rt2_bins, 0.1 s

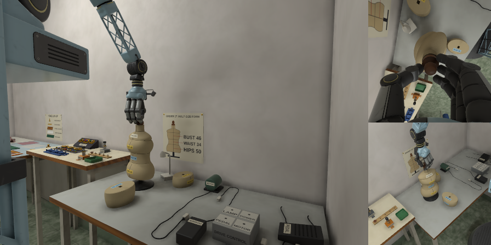R 701 9 368, 0 0 -100, -100 1 0, 32, tips 0 -27 175, 30 24 177, 0 28 178, -30 20 176. Camera -273 -475 415, 97 23 -6, 23 -97 0

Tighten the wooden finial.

0 128 128 128 128 127 126 227 128 124 130 128 129 129 128 131 129 128 128 128
